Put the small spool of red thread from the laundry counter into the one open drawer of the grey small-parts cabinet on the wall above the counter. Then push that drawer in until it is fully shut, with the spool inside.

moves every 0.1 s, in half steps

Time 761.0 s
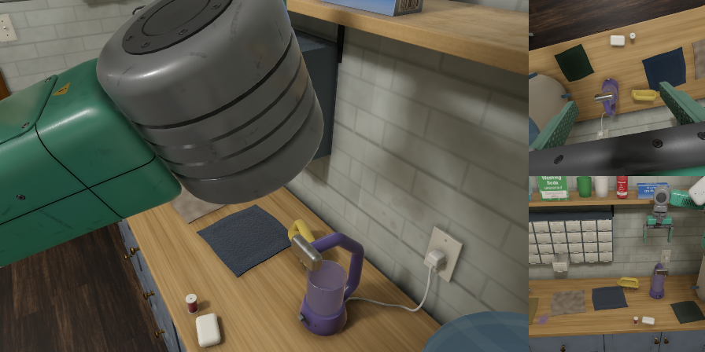C533 R482563391500600500449500586110e497519308

R500500500500500500497
R497514501501500498500
R490534502503500495493
R482558504505500491500
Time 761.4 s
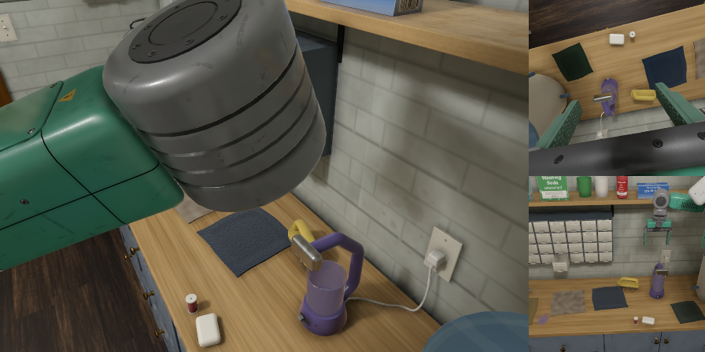C533 R480568392503600501449501586100e498520308

R476582508506500489493
R473594508508500489500e509528505
R473596508509500487494e508526506
R471598508509500487500e508530515
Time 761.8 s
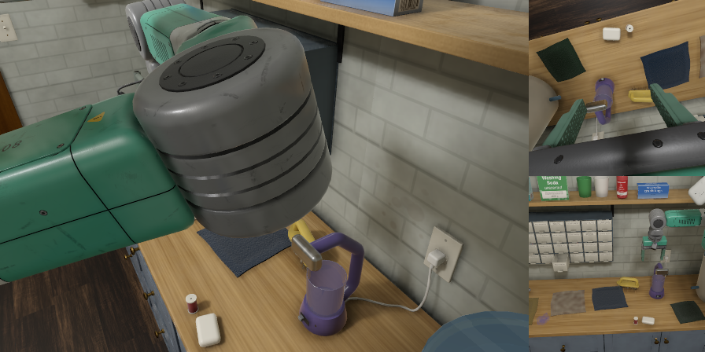C533 R475585393511599506449501586087e500526309

R471598508509500487493e507532522
R471598508509500487500e506534528
R471596508508500489495e505538534
R471596508506500488500
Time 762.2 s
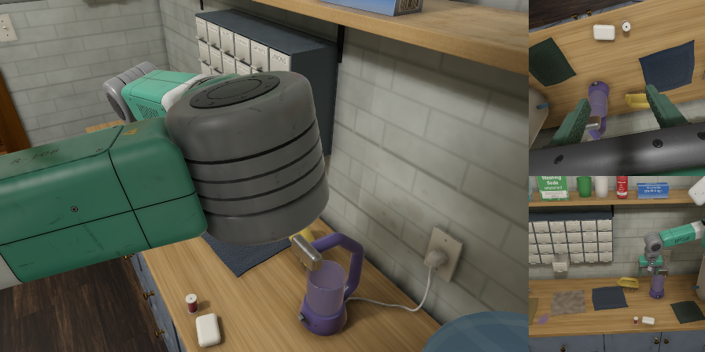C533 R468610395522597512449500586075e501533315

R471598508506500488500
R471596508508500489500
R469596507508500489494e495560549
R469598507506500488500e493560553
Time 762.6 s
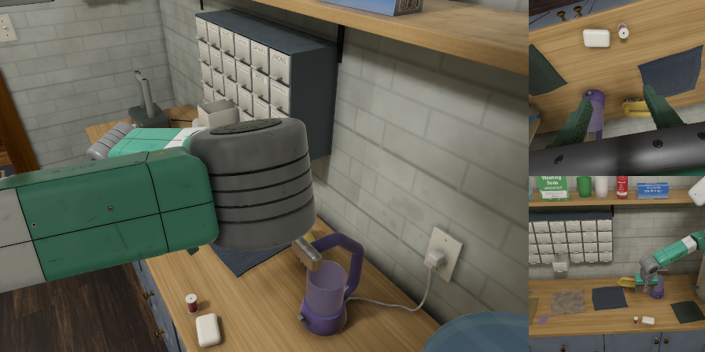C533 R462631397530594517449500586069e501546325

R471598508506498489497
R472596506507498490500e483570545
R472596506507500490500e478570547
R471596508506500488497e473574547
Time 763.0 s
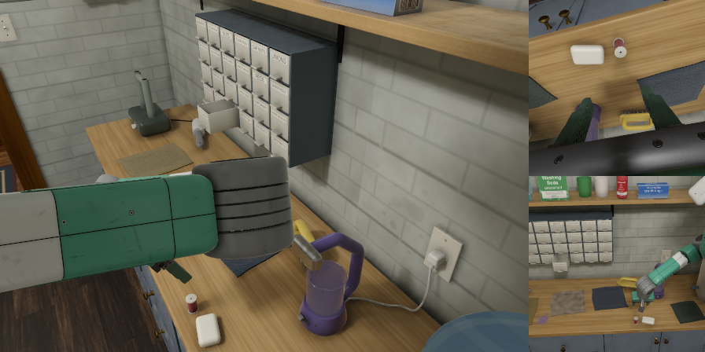C533 R456652398537590522449500586063e497561336

R471594508506500488496e469578542
R475578505506500492500e473562531
R485556503503500495500e477544522
R492532503502500496500e486524513
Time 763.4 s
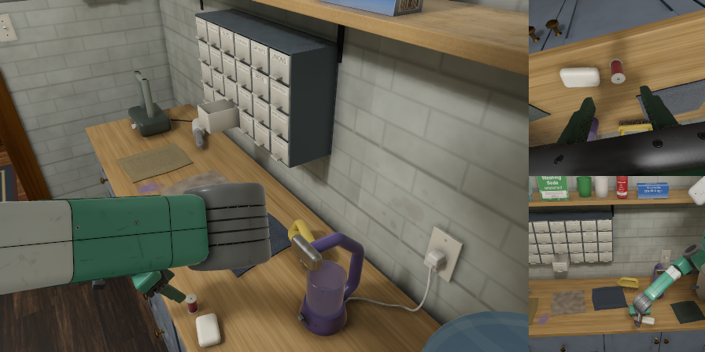C533 R451667399543587525449500586062e491574344

Re495508504
hold
hold
R502502501500500500489
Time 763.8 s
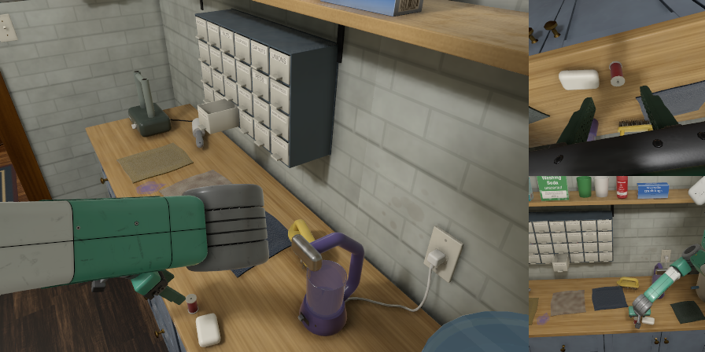C533 R451668400543587525449500586062e490576344

R506516505
R513530509500500500489
R519540512
R520544513e493518501
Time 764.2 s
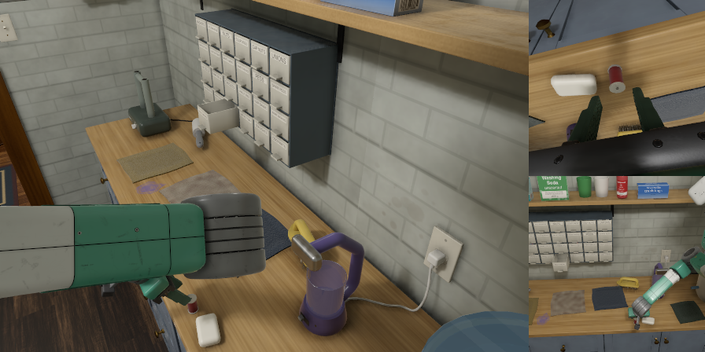C533 R454675402543587525449500586043e490579344

R519546512e491518504
R519546512500500500497e490522502
R516542508e491520500
R512534506e493514501
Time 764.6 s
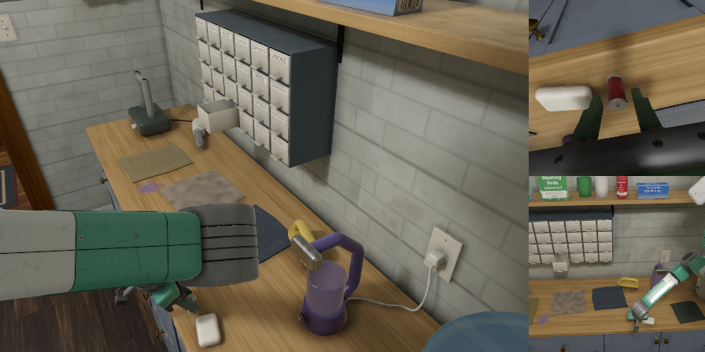C533 R458684404543587525449500586040e487583344

R508518506
hold
hold
R498500499500500500475
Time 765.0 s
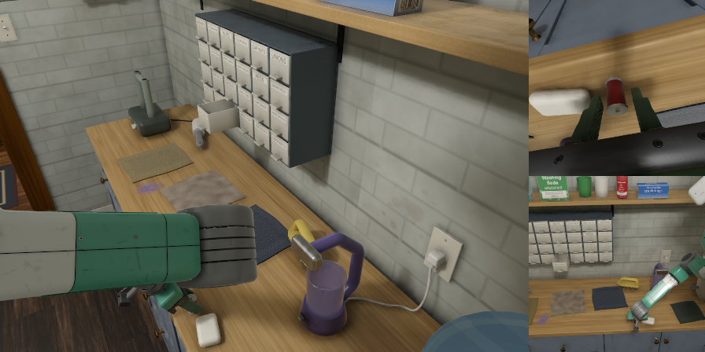C533 R459686405543587525449500586040e487584345

R500500500
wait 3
R500500500500500500492
hold
hold
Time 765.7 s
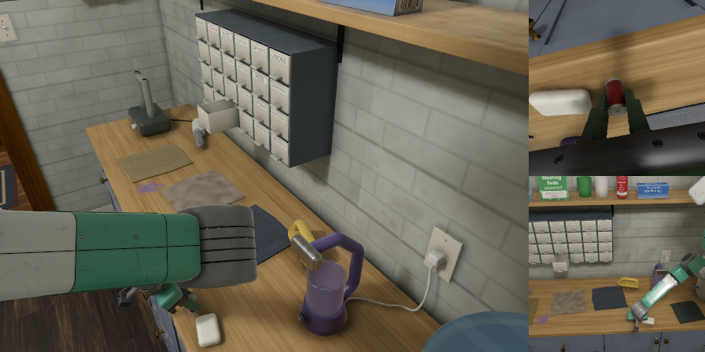C533 R459686405543587525449500586023e487584345

R500478500
R501452503
R506426510e521452499
R513410518e521438502
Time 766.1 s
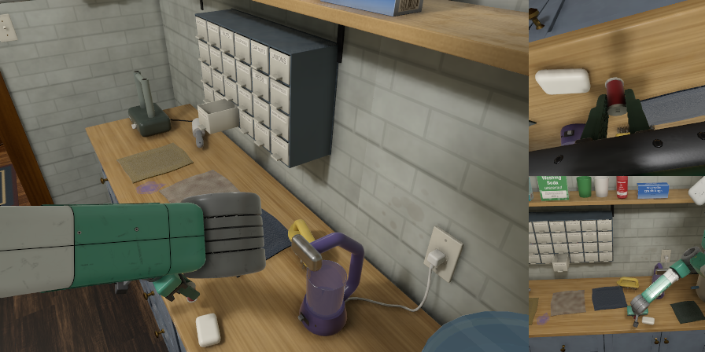C533 R459674406543587525449500586023e490578344

R518402530500500500500e520434501
R522404536e513436505
R523408539e512438504
R524406540e510436503
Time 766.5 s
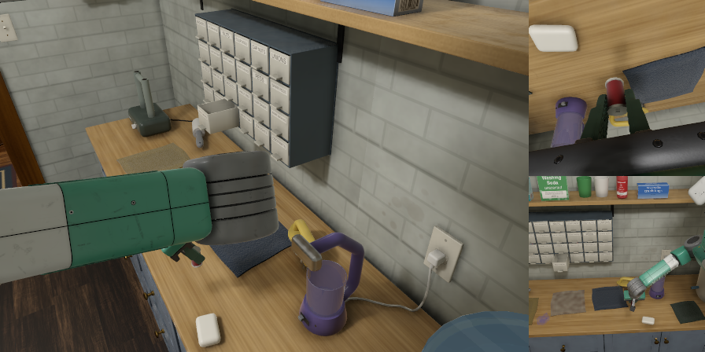C533 R464653414543587525449500586023e493564344

R524408540e505440503
R525406542e503442504
R528408546e502444505
R530414547
